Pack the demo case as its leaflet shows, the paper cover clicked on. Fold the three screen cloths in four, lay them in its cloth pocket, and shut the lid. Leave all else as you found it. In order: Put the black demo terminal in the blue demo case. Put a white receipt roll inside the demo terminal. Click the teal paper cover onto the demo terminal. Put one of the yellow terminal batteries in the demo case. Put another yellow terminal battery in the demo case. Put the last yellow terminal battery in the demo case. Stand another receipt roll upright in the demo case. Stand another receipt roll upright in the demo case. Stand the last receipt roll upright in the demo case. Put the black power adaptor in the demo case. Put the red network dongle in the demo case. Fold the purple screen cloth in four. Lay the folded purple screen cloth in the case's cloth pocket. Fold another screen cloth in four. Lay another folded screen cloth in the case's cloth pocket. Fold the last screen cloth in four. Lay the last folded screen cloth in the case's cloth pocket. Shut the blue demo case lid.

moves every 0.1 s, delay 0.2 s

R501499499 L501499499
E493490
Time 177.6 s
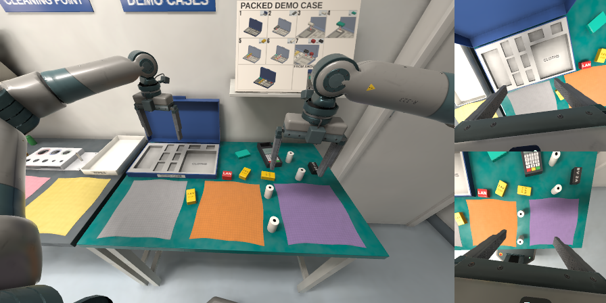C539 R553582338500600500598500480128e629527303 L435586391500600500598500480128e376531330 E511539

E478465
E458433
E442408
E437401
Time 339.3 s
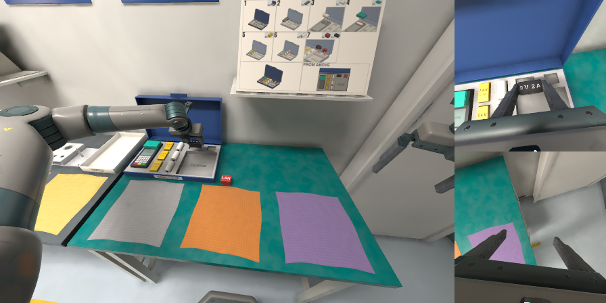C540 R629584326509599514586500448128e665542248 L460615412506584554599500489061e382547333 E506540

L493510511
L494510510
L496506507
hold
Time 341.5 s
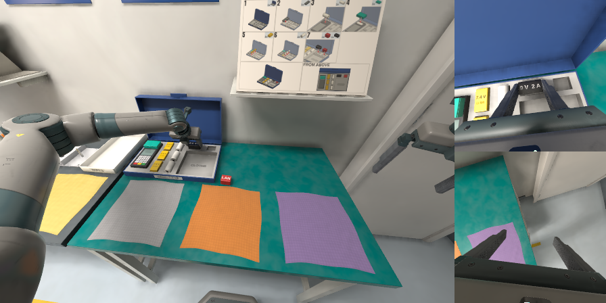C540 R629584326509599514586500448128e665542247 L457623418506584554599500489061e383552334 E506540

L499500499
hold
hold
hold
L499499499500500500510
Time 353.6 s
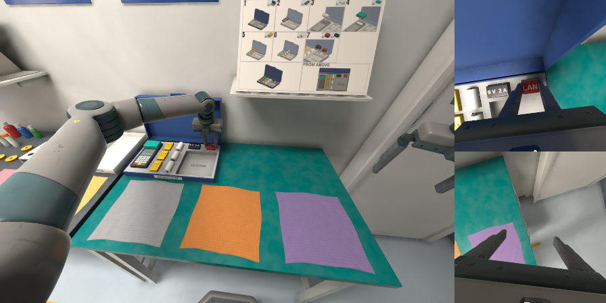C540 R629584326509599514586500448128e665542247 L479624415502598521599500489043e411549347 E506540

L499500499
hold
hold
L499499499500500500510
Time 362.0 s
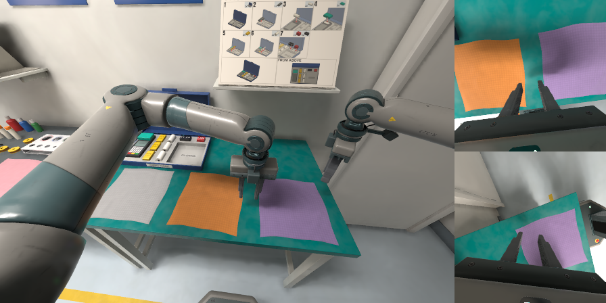C540 R589607348503600498437500422042e647542292 L521615332500600503599500489042e441540350 E506540

R482508510501520501500 L525503482
R482508510501520501500 L525503482499500499500
R481509510501520500500 L526503482
R481509509501520500500 L526503482
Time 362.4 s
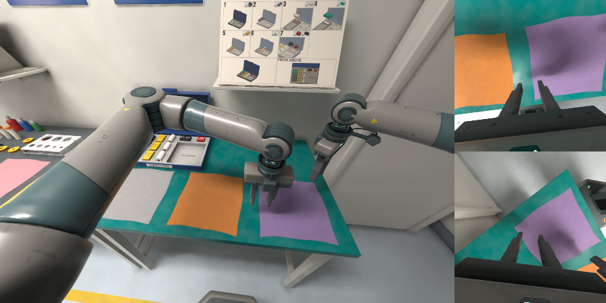C540 R583610352502600498419501441042e644544297 L531616325500600503599500489042e452541350 E506540

R481509509501521500500 L526503482
R482508509502521501500 L525503482e531501494
R482508510502520501500 L525503482499500500500
R482509510501520500500 L525503483
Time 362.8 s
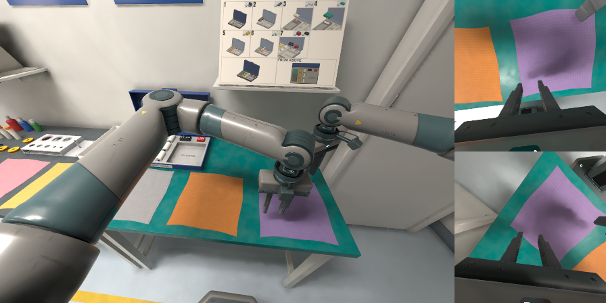C540 R577614356502600498407501464042e639546302 L541618319500600502599500489042e463543348 E506540

R482509510501520500500 L526503483
R481509510501520500500 L526503483
R482508510501520501500e488503512 L526503482
R483508509501519501500 L524503482
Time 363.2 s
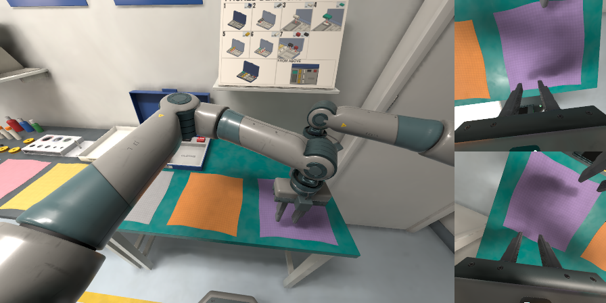C540 R570618360501600499401501489042e634548307 L550620313500600501599500489042e474544345 E506540

R488505506501514500500 L516501488
L507501494
L501499499
hold
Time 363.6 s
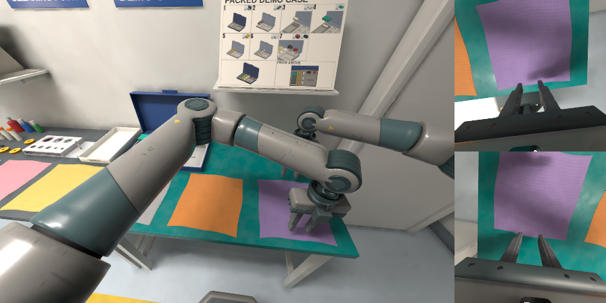C540 R565623363500600499401500511042e631550311 L558623308500600501599500489042e481546342 E506540

hold
hold
R499499499
hold
hold
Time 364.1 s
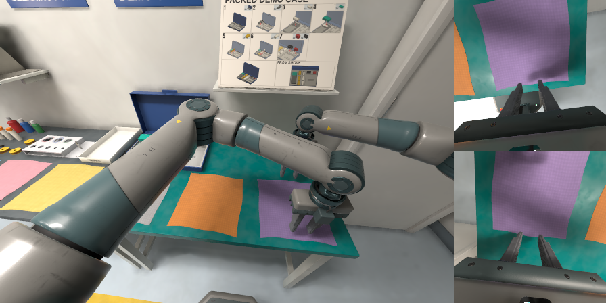C540 R565623363500600500401500511042e631550310 L558623308500600501599500489042e481546342 E506540

hold
R499509499 L499509499499500500500
R500519500 L500519499
R500527500 L500527500
R501527500501499500500 L501527500
R500520500 L500519500
R499511499 L499512499
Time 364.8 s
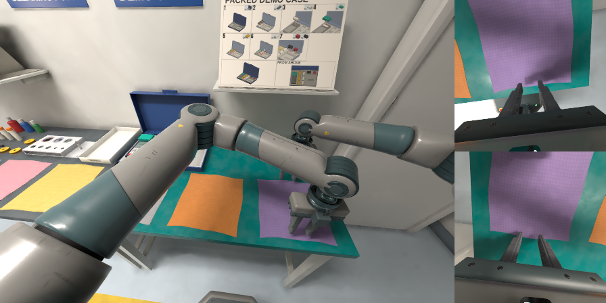C540 R565630363500600499401500511042e631554311 L558630308500600500599500489042e482552342 E506540

R499505499 L499506499
R499504499 L499504499
hold
hold
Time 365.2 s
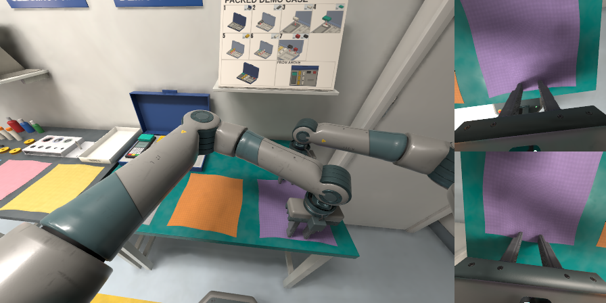C540 R565634363500600500401500510042e631556310 L559634308500600500599500489042e482554342 E506540

hold
hold
R499500500500500500491 L499500499500500500492
hold
hold
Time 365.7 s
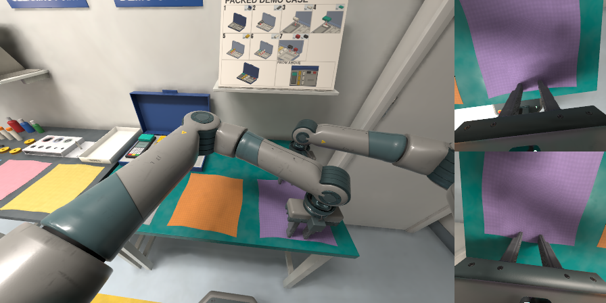C540 R565635363500600500401500510042e631557311 L559635308500600500599500489040e482554342 E506540

R499500499500500500503
R499500499500500500496 L499500499500501500496
hold
L499500499500500500500
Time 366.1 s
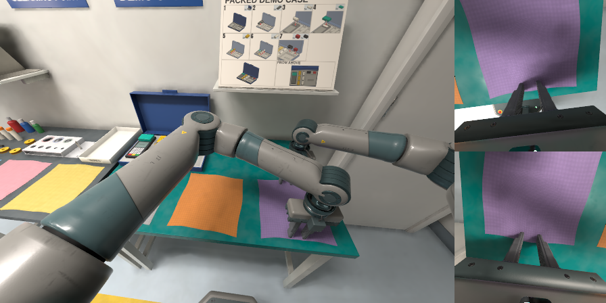C540 R565635363500600500401500510036e631557311 L559635308500600500599500489031e482554342 E506540

hold
R499500499500500500494 L499500499500500500493
hold
R499500499500500500494 L499500499500500500495
